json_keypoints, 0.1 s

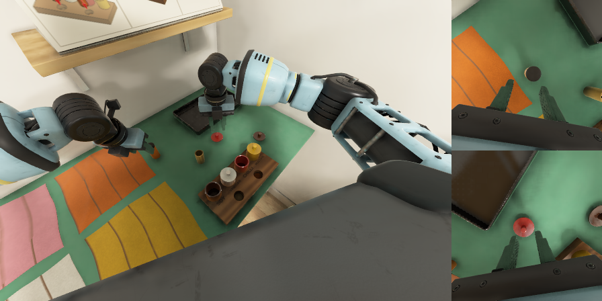R 589 -127 69, -1 0 -100, -23 -97 0, 32. L 559 143 81, 29 -12 -95, -37 -93 0, 49. Base. Head -19 54. Camera 197 -23 480, 55 -19 -81, -32 -95 0
{"right": {"points": [590.3, -126.2, 188.7, 595.3, -101.4, 68.6, 583.4, -151.6, 68.9]}, "left": {"points": [523.5, 156.6, 194.9, 545.9, 110.6, 81.1, 571.1, 174.4, 80.9]}, "base": [0.0, 0.0, 0.000], "head": [-0.330, 0.948]}

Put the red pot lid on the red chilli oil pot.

{"right": {"points": [594.3, -122.5, 179.5, 600.2, -97.3, 59.5, 588.2, -147.8, 59.5]}, "left": {"points": [523.3, 156.4, 195.0, 545.8, 110.3, 81.1, 571.0, 174.2, 81.0]}, "base": [-0.1, 0.1, 0.000]}
